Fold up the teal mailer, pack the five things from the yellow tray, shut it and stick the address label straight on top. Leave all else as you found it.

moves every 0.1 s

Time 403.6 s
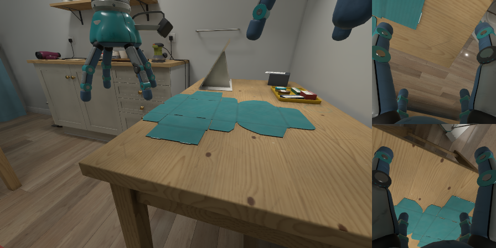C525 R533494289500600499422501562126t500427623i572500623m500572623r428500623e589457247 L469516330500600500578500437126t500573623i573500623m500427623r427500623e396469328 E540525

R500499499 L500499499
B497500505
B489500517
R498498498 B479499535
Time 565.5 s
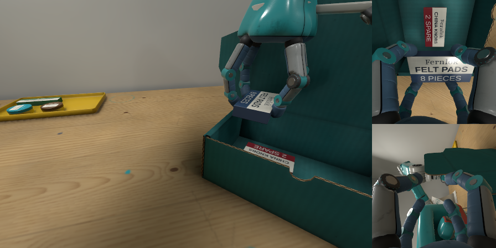C529 R590477290417511555465567435046t500470623i529500624m500530623r471500623e635484189 L529519306499600500519500402059t500539623i538500623m500466622r466500622e465439326 E532529

L544500470i477499494m503522493r520499494
L542505471i477499494m503522493r520499494
L537513475i477499493m503522492r520499493
L523526484i477499493m503522492r520499493
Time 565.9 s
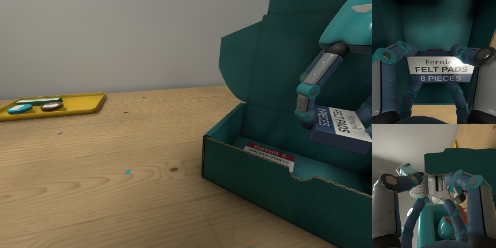C528 R590477290417511555465567435046t500470623i529500624m500530623r471500623e635484189 L547522294499600500519500402059t500539623i538500623m500466622r466500623e484444318 E532529

L508538494i477499493m503522492r520499493e516522495
L500542499i477499494m503522493r520499494e511522498
L499539500i477499494m503522493r520499494
L500530499i477499494m503522493r520499494
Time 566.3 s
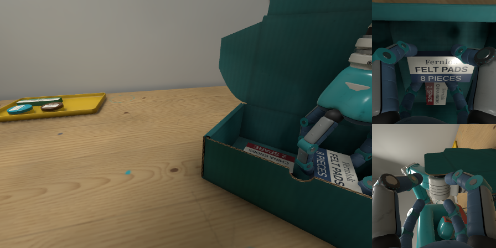C529 R590478290417511555465567435046t500470623i529500624m500530623r471500623e635484189 L550540293499600500519500402059t500539623i538500623m500466622r466500623e489454316 E532529

L499519499i477499493m503522492r520499493
L499508500i477499493m504522492r520499493
Li477499494m504522493r520499494
Li477499494m504522493r520499494
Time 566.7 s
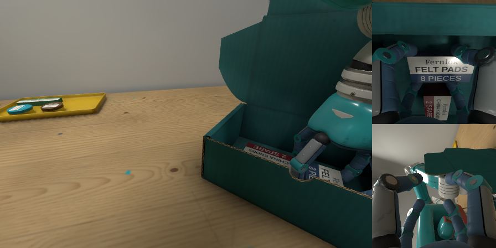C529 R590478290417511555465567435046t500470623i529500624m500530623r471500623e635484189 L550545293500600500519500402059t500539623i538500623m500466622r466500623e490457316 E532529

L500498499i477499494m504522493r520499494
Lt500488497i483499496m503517495r515499496
Lt500496499i494500499m501506499r505500499
Lt500501500i501500500m500499500r499500500
Lt500502500i502500500m500498500r498500500
Lt500503500i503500500m500497500r497500500
Lt500503500i503500500m500497500r497500500
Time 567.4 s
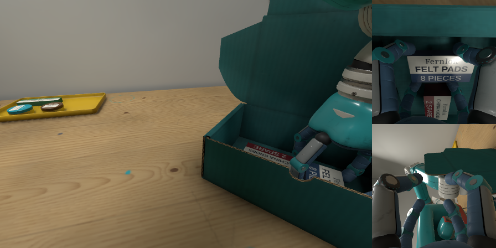C529 R590478290417511555465567435046t500470623i529500624m500530623r471500623e635484189 L550545293500600500519500402066t500542623i542500623m500463623r463500623e490457316 E532529

Lt500507500i506500500m500490500r490500500
Lt500507500i507500500m500489500r488500500
Lt500503500i503500500m500493500r493500500
Lt500499500m500498500
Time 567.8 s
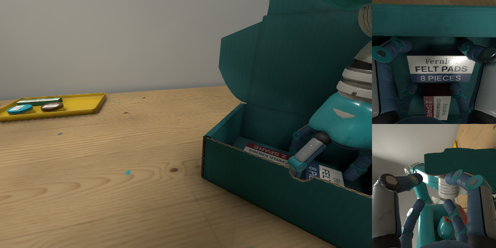C529 R590478290417511555465567435046t500470623i529500624m500530623r471500623e635484189 L550545293500600500519500402082t500549623i548500623m500453623r453500623e490457316 E532529

Li499500500
L499497500r501500500
L499492500
L500480499
L500468499
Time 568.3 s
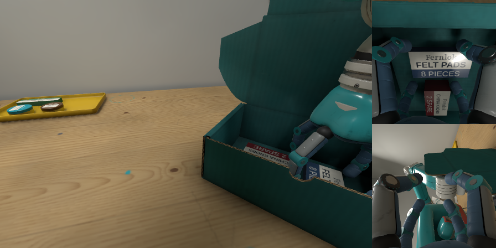C529 R590478290417511555465567435046t500470623i529500624m500530623r471500623e635484189 L550541293500600500519500402080t500547623i547500623m500453623r453500623e490455316 E532529

L499455499
L495450501
L483459510
L468474520
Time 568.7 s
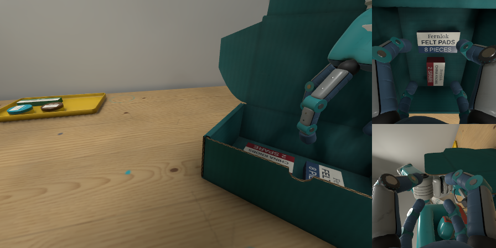C528 R590478290417511555465567435046t500470623i529500624m500530623r471500623e634484190 L547523295500600500519500402080t500547623i547500623m500453623r454500623e483444318 E532529

L458488527e459485520
L454495529
L453498528
L452499529
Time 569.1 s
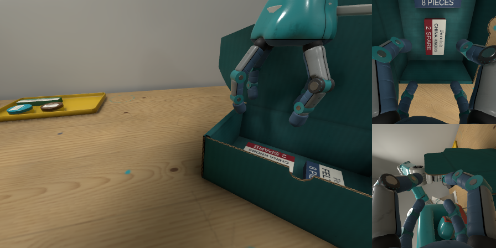C529 R590477290417511555465567435046t500470623i529500624m500530623r471500623e635484189 L528520306500600500519500402080t500547623i547500623m500453623r454500623e464439327 E532529

L452500529
L453499529e451496508
L452499527501498500500
L451499526501496500500
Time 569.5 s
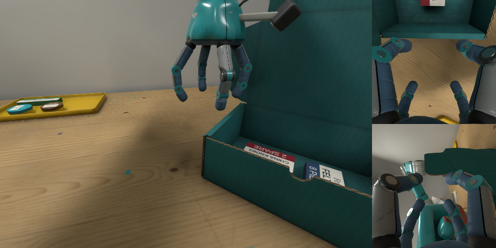C529 R590477290417511555465567435046t500470623i529500624m500530623r471500623e635484189 L507520318500600500520500402080t500547623i547500623m500453623r454500623e441438330 E532529

L450501524500494501500
L450501523500492501500
L449502521500490501500
L448502519500489500500e450501486
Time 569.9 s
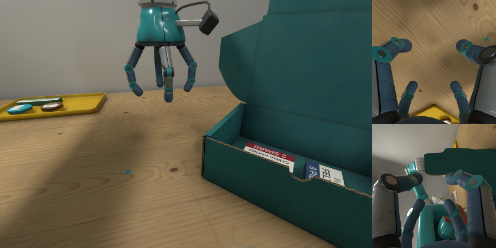C529 R590478290417511555465567435046t500470623i529500624m500530623r471500623e635484189 L486521328500600500531500405080t500547623i547500623m500453623r454500623e419440328 E532529

L448502519500488500500
L448501519500488500500
L447503519500488501500
L447503519500488501500
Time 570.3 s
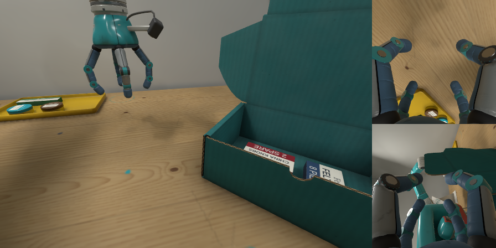C529 R590477290417511555465567435046t500470623i529500624m500530623r471500623e635484189 L463523336500600500548500412080t500547623i547500623m500453623r454500623e398442319 E532529

L448502519500488501500
L448502518500488500500
L448502519501488500500
L448502519501489501500
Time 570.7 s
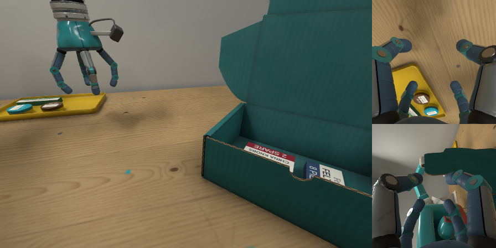C529 R590477290417511555465567435046t500470623i529500624m500530623r471500623e635484189 L441524344500600500563500422080t500547623i547500623m500453623r454500623e383446308 E532529

L448502519500489501500
L449502518500488500500
L449502518500488500500
L449502518500488500500
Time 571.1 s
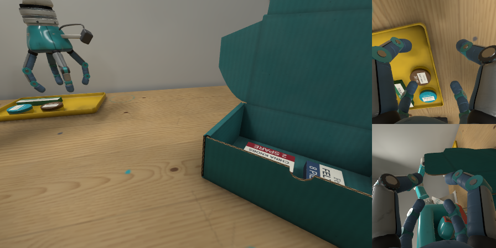C528 R590477290417511555465567435046t500470623i529500624m500530623r471500623e635484189 L419526352500600500575500434080t500547623i547500623m500453623r454500623e376448299 E532529

L451505518500489500500
L455510516500490501500
L472518510501493501500
L489523504
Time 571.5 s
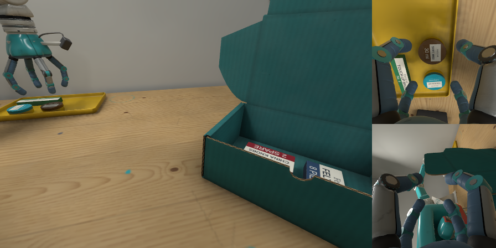C528 R590477290417511555465567435046t500470623i529500624m500530623r471500623e635484189 L401531358500600500584500446080t500547623i547500623m500453623r454500623e374449297 E532529

L498515501
L500505500500500500500
hold
hold
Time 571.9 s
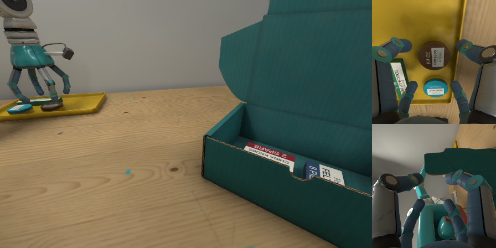C528 R590477290417511555465567435046t500470623i529500624m500530623r471500623e635484189 L401535358500600500584500446080t500547623i547500623m500453623r454500623e375449299 E532529

L500501499t500496500i496500500m500504500r504500500
L500504499t500495500i495500500m500505500r505500500
L499508499t500495500i495500500m500505500r505500500
L499511499t500495500i495500500m500505500r505500500
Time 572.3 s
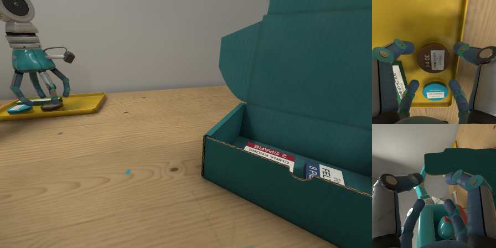C529 R590477290417511555465567435046t500470623i529500624m500530623r471500623e635484189 L401538358500600500584500446071t500542623i542500623m500458623r458500623e376449300 E532529

L499514500t500495500i495500500m500505500r505500500
L500515500t500495500i495500500m500505500r505500500
L500510500t500495500i495500500m500505500r505500500
L500504499t500495500i495500500m500505500r505500500
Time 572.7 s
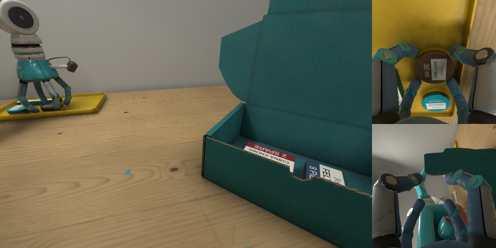C529 R590477290417511555465567435046t500470623i529500624m500530623r471500623e635484189 L401543358500600500584500446059t500536623i537500623m500463623r464500623e377450302 E532529

L500501499t500495500i495500500m500505500r505500500
Lt500495500i495500500m500505500r505500500
Lt500495500i495500500m500505500r505500500
Lt500501500i495500500m500505500r505500500
Lt500499500i498500500m500502500r502500500
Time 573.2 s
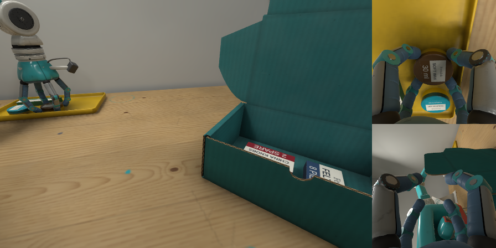C528 R590477290417511555465567435046t500470623i529500624m500530623r471500623e635484189 L401544358500600500584500446051t500532623i533500624m500468623r468500623e377450303 E532529

Lt500492498i490500497m500510497r510500497
Lt500485495i481500493m500518493r518500493
Lt500483493i476500490m500524490r524500490
L499497499t500484494m500523491r523500491
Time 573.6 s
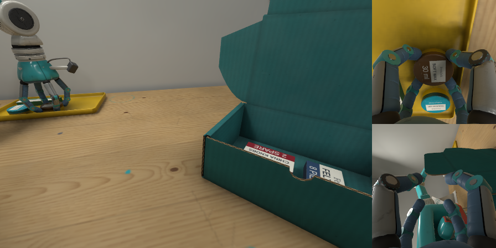C529 R590477290417511555465567435046t500470623i529500624m500530623r471500623e635484189 L401544358500600500584500446047t500530623i531500623m500469623r470500623e377450303 E532529

L499485499i477500491r522500491
L500471500
L503459499500501500500
L509455496500503500500
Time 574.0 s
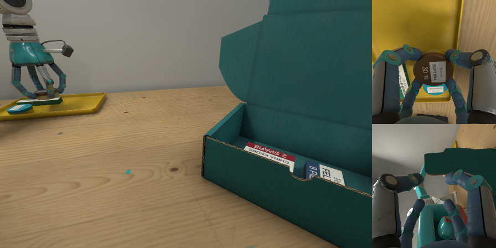C529 R590477290417511555465567435046t500470623i529500624m500530623r471500623e635484189 L402531358500600500583500445047t500530623i531500622m500469623r470500622e375449298 E532529

L525466491500506500500
L540482486500510500500
L549492484500513500500
L551495483500513500500
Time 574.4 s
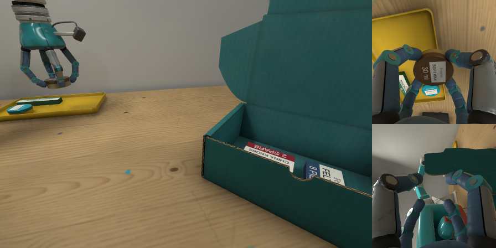C529 R590477290417511555465567435046t500470623i529500624m500530623r471500623e635484189 L419524353499600500574501433047t500530623i531500622m500469623r470500622e375448298 E532529

L551495482500513500500
L551495482499513500500
L551495483499513500500
L551495483500513499500e524495524
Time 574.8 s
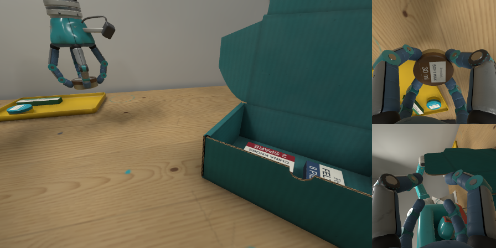C529 R590477290417511555465567435046t500470623i529500624m500530623r471500623e635484189 L441522345499600500559500420047t500530623i531500622m500469623r470500622e382447307 E532529

L551495482500513499500e527493524
L551494482500513499500e531494525
L550495482500513500500e534496526
L550495483500513500500e538496525
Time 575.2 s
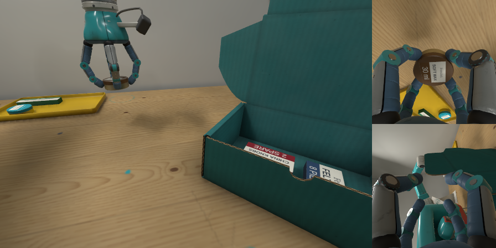C529 R590477290417511555465567435046t500470623i529500624m500530623r471500623e635484189 L463521338499600500543501410047t500530623i531500622m500469623r470500622e395445318 E532529

L550496482500513500500e541495523
L551495482500512499500
L551495481500511499500
L549496479500510499500
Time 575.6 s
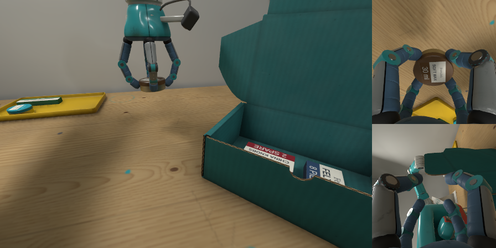C529 R590477290417511555465567435046t500470623i529500624m500530623r471500623e635484189 L485519331500600500526500403047t500530623i531500622m500469623r470500622e413443328 E532529

L548496477500508500500e549498512
L547497474500505500500e550496508
L546497472500503499500e550497504
L545498470e549499501
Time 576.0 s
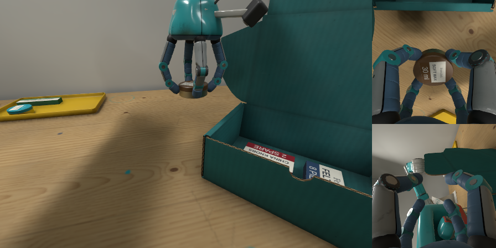C529 R590477290417511555465567435046t500470623i529500624m500530623r471500623e635484189 L505519320500600500519500402047t500530623i531500622m500469623r470500622e435442332 E532529

L544498470e549500498
L544498470e550500494
L544499470e549501491
L543501471e549504488
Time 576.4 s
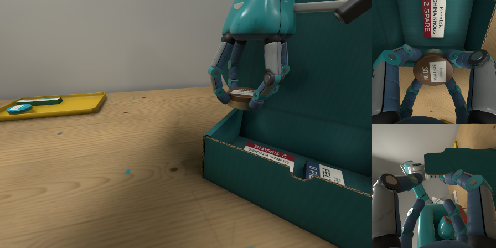C529 R590477290417511555465567435046t500470623i529500624m500530623r471500623e635484189 L524519308500600500519500402047t500530623i531500622m500469623r470500622e457442330 E532529

L534512476e540510490
L524525483e531516493
L512534492
L503535497
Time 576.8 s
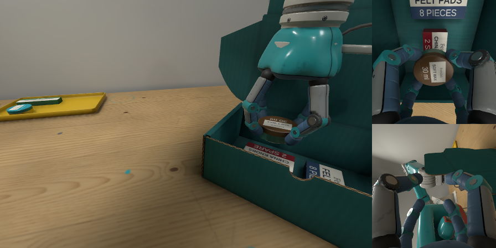C529 R590477290417511555465567435046t500470623i529500624m500530623r471500623e635484189 L533530302499600500519500402047t500530623i531500622m500469623r470500622e471448327 E532529

L499528499
L499518500
L500508499
L499502499
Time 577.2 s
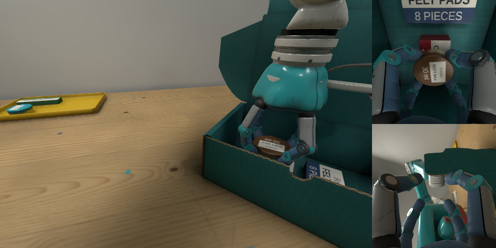C529 R590477290417511555465567435046t500470623i529500624m500530623r471500623e635484189 L533538302500600500519500402047t500530623i531500622m500469623r470500622e473454327 E532529

hold
hold
Lt500488496i483500495m500518494r517500494
Lt500496499i494500499m500506499r506500499
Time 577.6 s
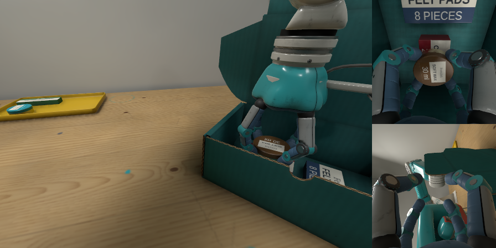C529 R590477290417511555465567435046t500470623i529500624m500530623r471500623e635484189 L533538302500600500519500402047t500530623i531500623m500469623r470500622e472454327 E532529

Lt500501500i501500500m500499500r499500500
Lt500502500i502500500m500498500r498500500
Lt500503500i503500500m500497500r497500500
Lt500504500i503500500m500496500r496500500
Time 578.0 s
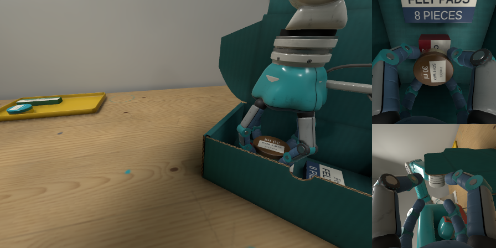C529 R590477290417511555465567435046t500470623i529500624m500530623r471500623e635484189 L533538302500600500519500402053t500533623i534500623m500466623r467500623e472454327 E532529

Lt500511500i511500500m500489500r489500500
Lt500510500i509500500
Li507500500m500493500r492500500
Lt500503500
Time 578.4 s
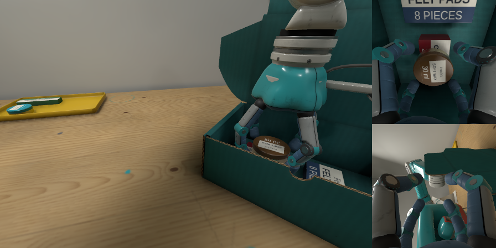C529 R590477290417511555465567435046t500470623i529500624m500530623r471500623e635484189 L533538302500600500519500402073t500543623i543500623m500457623r458500623e472454327 E532529

Li502500500
hold
hold
L500496500
